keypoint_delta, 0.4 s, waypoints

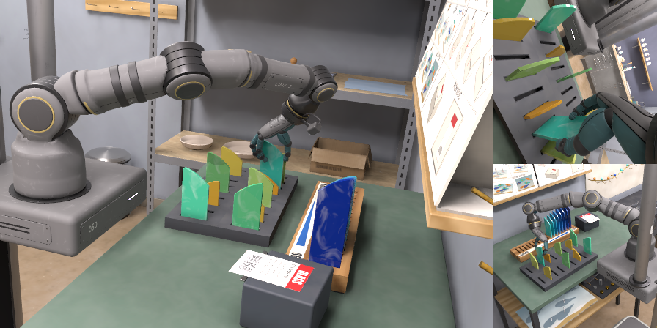R 95 395 1172, 15 94 32, -99 12 11, 42, tips 14 10 105, 17 58 104, 3 73 106. Base. Camera 498, 3 34 94, 100 -8 0

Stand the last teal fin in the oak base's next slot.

R503474499491501496521498499t500515498i500500500m501485498 B500500500
